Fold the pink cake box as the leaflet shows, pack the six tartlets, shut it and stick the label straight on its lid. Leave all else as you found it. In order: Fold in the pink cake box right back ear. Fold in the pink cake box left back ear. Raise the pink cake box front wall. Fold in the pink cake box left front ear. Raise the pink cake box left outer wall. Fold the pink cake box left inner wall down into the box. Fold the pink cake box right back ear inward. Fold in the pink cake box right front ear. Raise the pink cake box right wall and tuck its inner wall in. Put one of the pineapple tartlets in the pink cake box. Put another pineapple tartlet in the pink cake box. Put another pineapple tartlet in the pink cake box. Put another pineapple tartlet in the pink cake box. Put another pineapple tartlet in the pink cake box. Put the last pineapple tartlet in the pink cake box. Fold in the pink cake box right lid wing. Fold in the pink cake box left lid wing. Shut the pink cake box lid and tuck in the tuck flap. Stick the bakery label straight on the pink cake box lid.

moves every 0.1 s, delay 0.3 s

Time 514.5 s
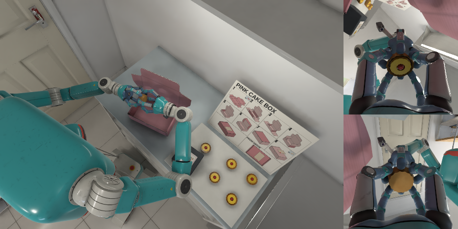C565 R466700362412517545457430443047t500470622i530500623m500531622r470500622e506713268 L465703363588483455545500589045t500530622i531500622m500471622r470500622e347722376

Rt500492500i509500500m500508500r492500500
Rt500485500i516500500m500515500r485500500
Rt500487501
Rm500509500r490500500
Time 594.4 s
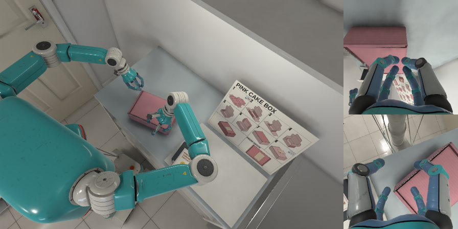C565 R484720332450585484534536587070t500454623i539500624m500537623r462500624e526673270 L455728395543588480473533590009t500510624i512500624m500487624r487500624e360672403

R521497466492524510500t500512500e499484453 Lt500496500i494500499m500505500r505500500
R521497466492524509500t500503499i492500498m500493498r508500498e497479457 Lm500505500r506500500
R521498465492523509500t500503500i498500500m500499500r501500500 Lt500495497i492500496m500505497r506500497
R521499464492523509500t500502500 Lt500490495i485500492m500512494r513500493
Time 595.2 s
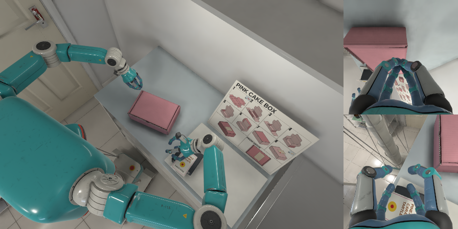C565 R503719303426566512565568534044t500470623i528500623m500528623r472500623e524658231 L455728395543588480473533590000t500505624i507500625m500494624r493500624e360672403

R520501466493522508500 Lt500484490
R513500475495516506500
R507499485497509504500
R505499491498506502500
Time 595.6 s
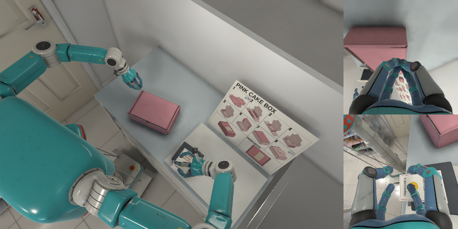C565 R512719288425558532562579502044t500471623i529500623m500528623r472500623e519647222 L455728395543588480473533590000t500505624i506500625m500494623r493500624e360672403

R504500492498505502500
R504500491498505502500e497501494
R504499492498505502500e497506492
R503500492498505502500e495509488
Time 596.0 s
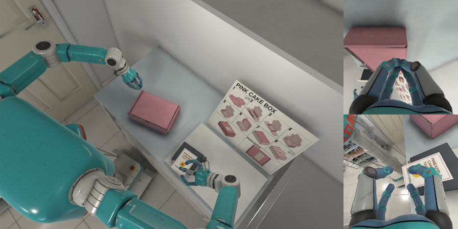C565 R515720284427556539558581492044t500471623i529500623m500528623r472500623e518645220 L455728395543588480473533590000t500505624i506500625m500494623r493500624e360672403

R505500490498506502500e494509487
R507503485497509504500e494507488
R509508483497512504500e494510487
R507514486497510504500e494520485
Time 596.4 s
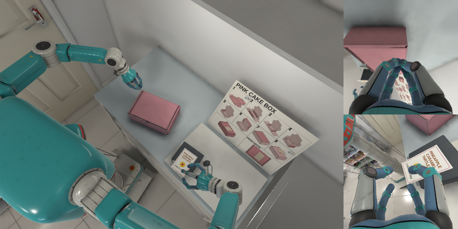C565 R517720280428555543554583484044t500471623i529500623m500528623r472500623e516648215 L455728395543588480473533590000t500505624i506500625m500494623r493500624e360672403

R504518491498506502500e495526487
R501519497499504501500e496530490
R500519499499503501500e495529492 Le501500500
R500512499e497519496
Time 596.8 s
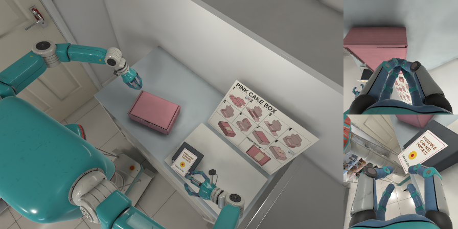C565 R521727275432553550546585474044t500471623i529500623m500528623r472500623e513655209 L455728395543588481473533590000t500505624i506500625m500494623r493500624e360672403

hold
hold
hold
hold
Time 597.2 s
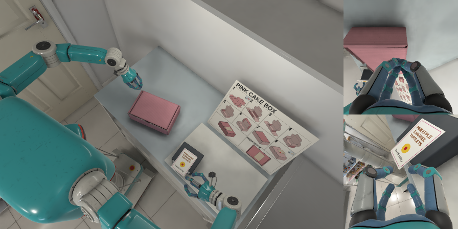C565 R521732275432552552545585472044t500471623i529500623m500528623r472500623e512664207 L455728395543588481473533590000t500505624i506500625m500494623r493500624e360672403

hold
R499499499 L500499500
L500499501
hold
R499498499
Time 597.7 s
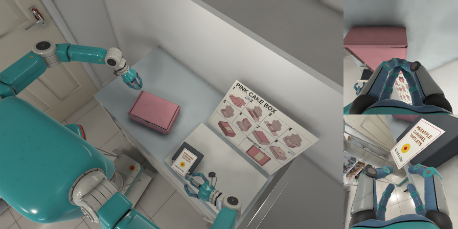C565 R521732275432553552545585472044t500471623i529500623m500528623r472500623e512663207 L455728396543588481473533590000t500505624i506500625m500494623r493500624e360672403

hold
hold
R494498507e499503499
R489498514e497509497
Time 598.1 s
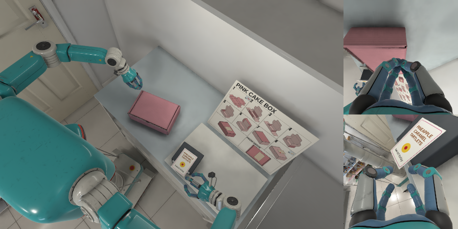C565 R521732275432553552545585472044t500471623i529500623m500528623r472500623e512663207 L455728396543588480473533590000t500505624i506500625m500494623r493500624e360672403

R488498515e497513497
R489499512e496513496
R490499510e497509497
R491499508e499503499
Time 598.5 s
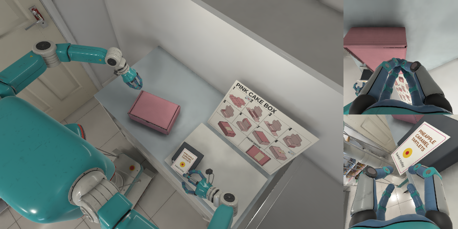C565 R517732279432553551545585472044t500471623i529500623m500528623r472500623e511666206 L455728396543588481473533590000t500505624i506500625m500494623r493500624e360672403

R494499505
hold
R500498500
hold
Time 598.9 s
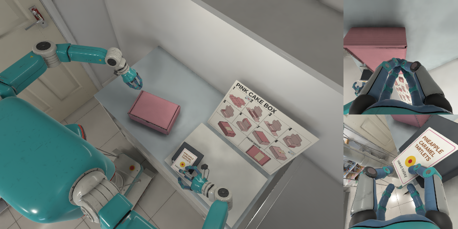C565 R514733283432553551545585472044t500471623i529500623m500528623r472500623e510669205 L455728396543588480473533590000t500505624i506500625m500494623r493500624e360673403

Rt500507501m500495501
Rt500506502m500496501
Rt500506502m500496501
Rt500506501m500496501
Rt500507501m500496501
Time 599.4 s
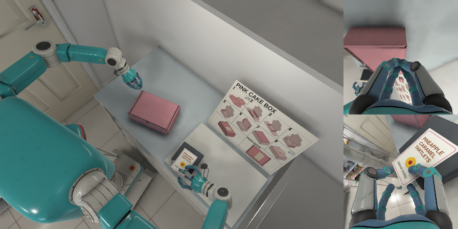C565 R514732283432553551545585472037t500476624i529500623m500526624r472500623e510669206 L455728396543588481473533590000t500505624i506500625m500494623r493500624e360672403

Rt500508500m500496501
Rt500510498m500496501
Rt500511497m500495500
Rt500511496m500494499
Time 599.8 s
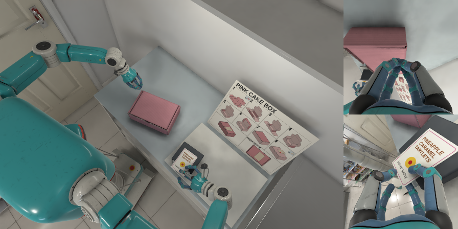C565 R514732283432553551545585472026t500483626i529500623m500522625r472500623e510669206 L455728396543588481473533590000t500505624i506500625m500494623r493500624e360672403

Rt500507497m500493498
Rm500493498
Rm500493498
Rm500494498
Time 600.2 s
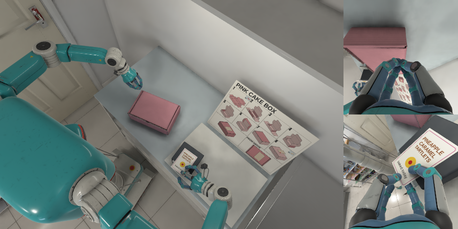C565 R514732283432553551545585472007t500495622i529500623m500516625r472500623e510669206 L455728396543588481473533590000t500505624i506500625m500494623r493500624e360672403

Rm500494498
Rm500494498
Rm500494498
hold
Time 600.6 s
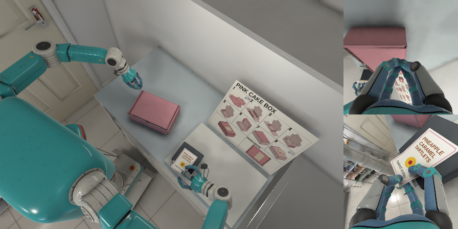C565 R514732283432553551545585472000t500496621i529500623m500509623r472500623e510669206 L455728396543588481473533590000t500505624i506500625m500494623r493500624e360673403

Rt500501501m500493497
R499498499t500500501m500492496
Rm500491495
R499498499
